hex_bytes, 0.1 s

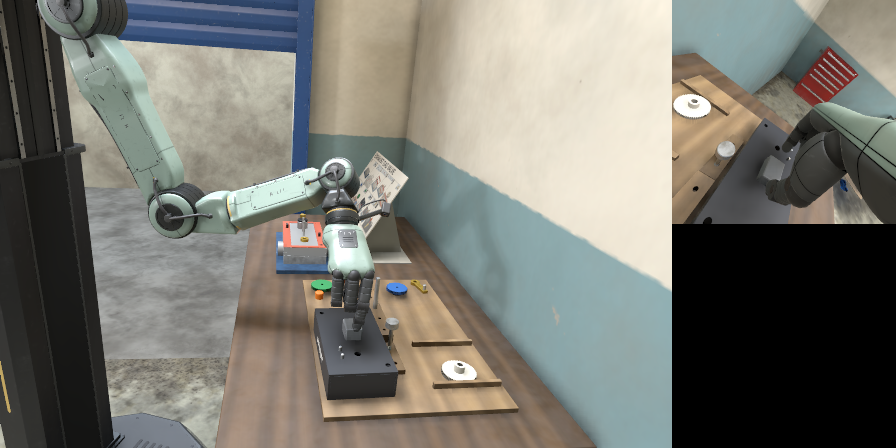R 61 431 754, 1 100 -5, 15 -5 -99, 31, tips 19 21 149, 19 91 150, 8 52 90, -13 48 80. Base. Camera 1343, 2 32 95, 100 -7 0

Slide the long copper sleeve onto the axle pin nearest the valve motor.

8008008007F98087F7B7D8017F1801800800800800800800800800800800800800
